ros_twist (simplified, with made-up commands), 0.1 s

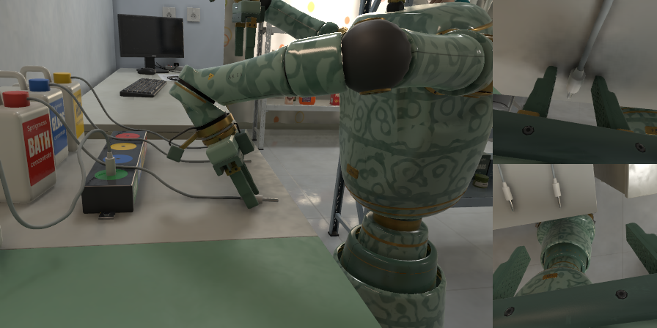R 422 -159 245, 0 0 -100, 0 -100 0, 110. L 483 216 16, -47 13 -87, -27 -96 0, 41. Camera 655 842 296, -23 -92 -32, -97 23 5

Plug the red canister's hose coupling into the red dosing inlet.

right_twist: {linear: {x: 0.000, y: 0.000, z: 0.000}, angular: {x: 0.00, y: 0.00, z: 0.00}}
right_gripper: {position: 0.110}
left_twist: {linear: {x: 0.000, y: 0.000, z: 0.000}, angular: {x: 0.00, y: 0.00, z: 0.00}}
left_gripper: {position: 0.005}
